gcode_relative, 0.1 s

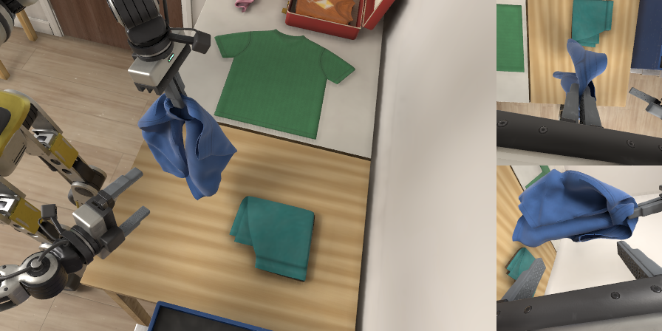R 500 -152 1129, 39 90 -16, -4 19 98, 110. L 536 10 1239, 26 0 -97, -17 -98 -5, 4. Base. Camera 729 -440 1836, -5 50 -86, 97 23 8

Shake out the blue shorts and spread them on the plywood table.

T1 G91 G1 X3.6 Y3.9 Z-0.1 A3.7 B7.0 C-1.7 S110.0
T2 G91 G1 X0.0 Y0.0 Z0.0 A0.0 B0.0 C0.0 S0.0
